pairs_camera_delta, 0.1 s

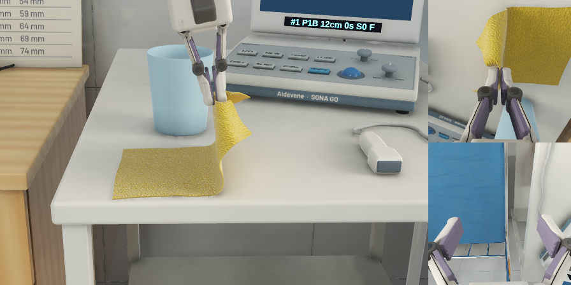R 598 -212 957, -2 94 35, -100 0 -5, 96. L 0 -64 797, 16 92 36, -99 16 1, 2. Camera 326, 2 -94 -35

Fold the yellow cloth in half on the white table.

R: position x=+0 y=+0 z=+0 rotation rx=+0.1 ry=+0.0 rz=+0.0 | L: position x=-10 y=+0 z=-1 rotation rx=-0.1 ry=+1.1 rz=-2.8 grip=+3
